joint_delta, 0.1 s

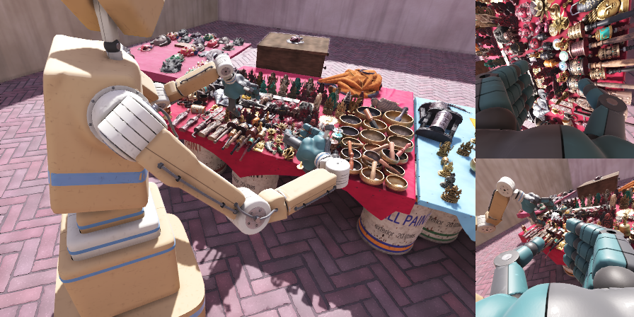R joints 50 16 62 100 -77 27, 696 6 651, 11 99 -7, 94 -12 -33, 42, tips 0 -36 180, 43 32 183, 14 32 183, -14 32 183, -43 32 183. L joints 35 43 103 24 -92 39, 680 445 604, 51 24 -82, -74 -35 -57, 99, tips 0 64 181, 43 -61 184, 14 -61 184, -14 -61 184, -43 -61 184. Torso joints 183. Camera 80 -767 1207, 35 74 -57, 91 -41 4

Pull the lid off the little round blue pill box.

R500500499500500500499t500500500i500500500m500500500r500500500l500500500 L483479489478524492501t500501500i500500500m500500500r500500500l500500500
